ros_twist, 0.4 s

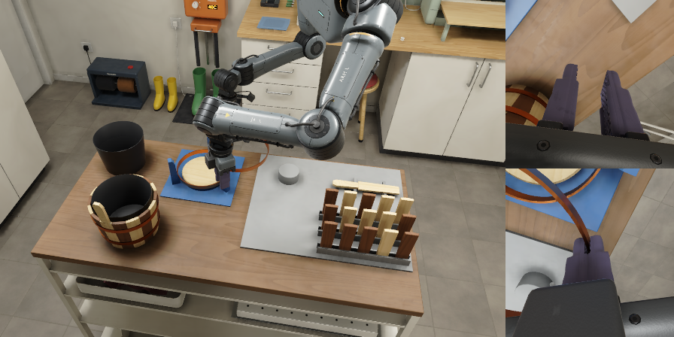R 328 -116 157, -1 10 -100, 8 -99 -10, 3. L 429 236 253, 1 -2 -100, -17 99 -2, 25. Base. Camera 579 1110 1155, -19 -69 -69, -96 26 1

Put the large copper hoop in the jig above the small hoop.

right_twist: {linear: {x: 0.224, y: -0.068, z: 0.000}, angular: {x: 0.00, y: 0.00, z: 0.00}}
right_gripper: {position: 0.000}
left_twist: {linear: {x: -0.021, y: 0.071, z: 0.057}, angular: {x: 0.04, y: 0.00, z: 0.17}}
left_gripper: {position: 0.025}
cmd_vel: {linear: {x: 0.000, y: 0.000}, angular: {z: 0.000}}
